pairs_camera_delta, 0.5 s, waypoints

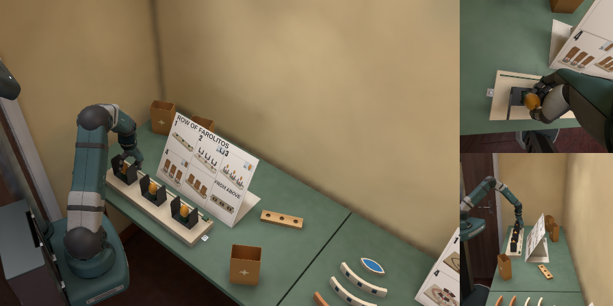R -431 61 1857, -60 67 44, 75 28 59, 26, tips 5 29 122, 25 71 125, 6 70 124. Base. Camera 1451, 2 -71 -70

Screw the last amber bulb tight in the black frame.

position x=-1 y=-1 z=+1 rotation rx=-0.2 ry=+0.0 rz=+0.0 grip=+11 thumb thumb_x=+0 thumb_y=-6 thumb_z=+0 index index_x=+0 index_y=+5 index_z=+0 middle middle_x=+0 middle_y=+5 middle_z=+0 | base forward=+0 left=+0 turn_left=+0.0
